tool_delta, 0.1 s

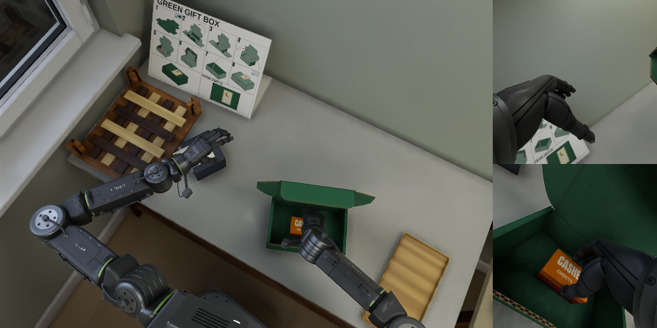R 183 1261 310, 1 100 1, 14 -1 99, 48, tips 12 9 104, 18 69 105, 3 69 105, -11 66 101, -23 65 92. L -69 1108 499, 69 62 38, -44 77 -46, 80, tips 12 7 104, 18 -85 105, 3 -86 106, -10 -86 102, -23 -85 87. Base. Camera 1316, 0 93 38, 100 0 0

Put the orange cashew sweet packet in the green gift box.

R499499505501501500485t500512499i500494500m500497500r500500501l500500500 L500500500t500499500i500500500m500500500r500500500l500501501 B500500500
